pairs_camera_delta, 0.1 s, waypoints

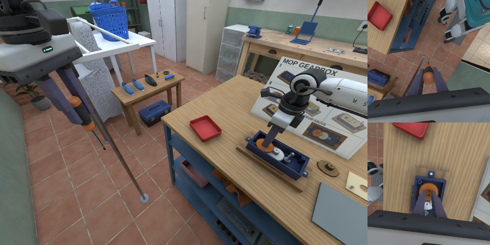R 330 77 555, 0 71 70, 73 -48 49, 19. L -258 -22 352, 0 71 70, -21 68 -70, 29. Camera 1370, 0 -71 -70

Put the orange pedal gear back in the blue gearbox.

R: position x=+0 y=+1 z=+1 rotation rx=+0.2 ry=-0.1 rz=+0.3 grip=+22 | L: position x=+1 y=+0 z=+0 rotation rx=+0.0 ry=-0.3 rz=-0.3 grip=-29
